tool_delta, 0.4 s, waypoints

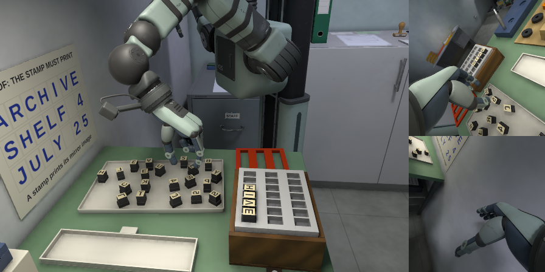R -136 175 1070, 0 100 0, -93 0 -36, 81, tips 13 -10 103, 18 89 104, 3 90 105, -11 90 102. L -51 306 477, -1 100 -1, -95 0 31, 20, tips 13 -16 105, 13 -62 105, 6 -36 62, -9 -34 55. Base. Camera 425, -2 47 88, 100 5 0

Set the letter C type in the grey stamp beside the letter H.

R500500500 L490628540500500521500t501500500i500500500m500500500r500500500 B500500500
